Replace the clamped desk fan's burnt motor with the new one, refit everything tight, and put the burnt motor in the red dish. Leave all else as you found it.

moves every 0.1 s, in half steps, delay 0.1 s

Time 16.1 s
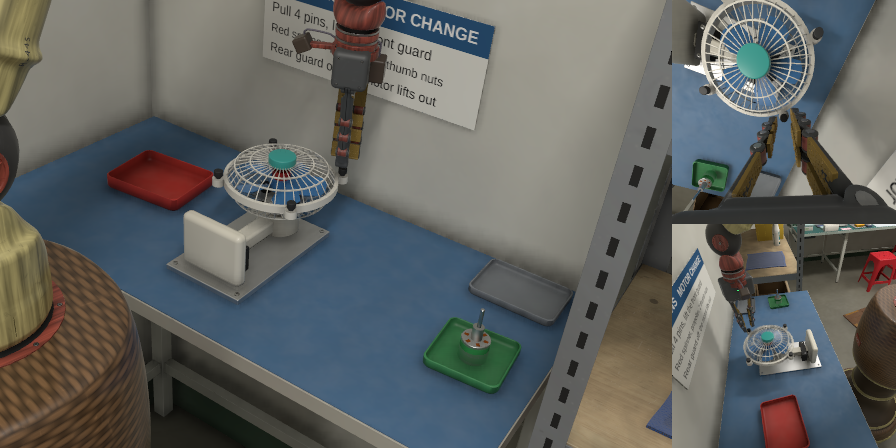C533 R521655538500600502518498598021e468522472

R501518496
R499508496
hold
hold
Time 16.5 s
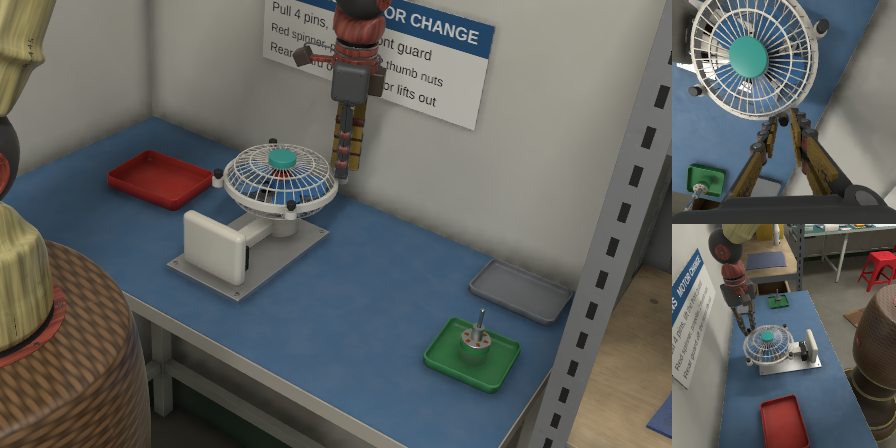C533 R521660538500600502518498598021e470525474

R499496497500500500478
hold
hold
hold
hold
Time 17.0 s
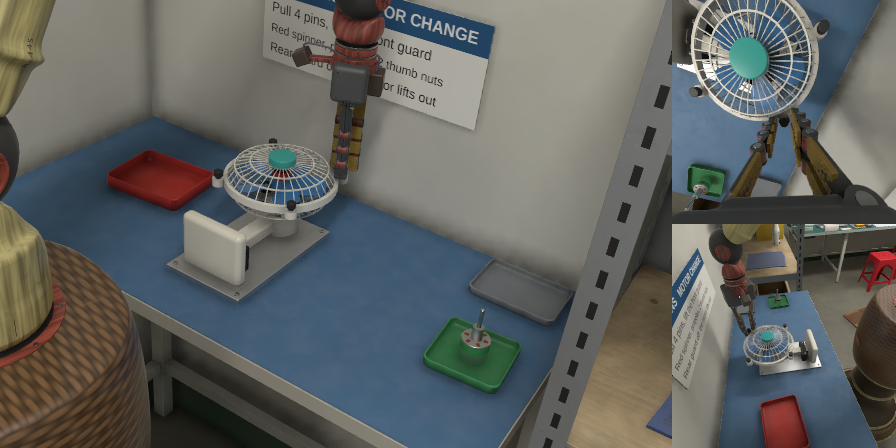C533 R521660538500600502518498598021e470525474

hold
hold
hold
hold
